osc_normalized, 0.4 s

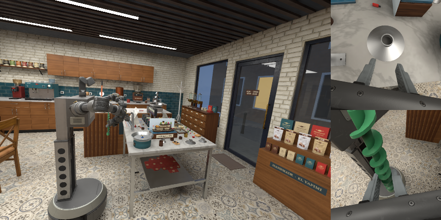R 311 -188 271, -53 63 -57, 77 64 0, 25. L 563 287 146, 52 -12 -85, -23 -97 0, 44. Base. Camera 423 -1588 678, 31 94 -16, 95 -30 7

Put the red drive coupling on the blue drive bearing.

[-0.003, 0.001, -0.002, 0.000, 0.000, 0.000, 0.63, -0.139, 0.632, -0.084, -0.004, -0.012, 0.178, 0.19, 0.000, 0.000, 0.000]
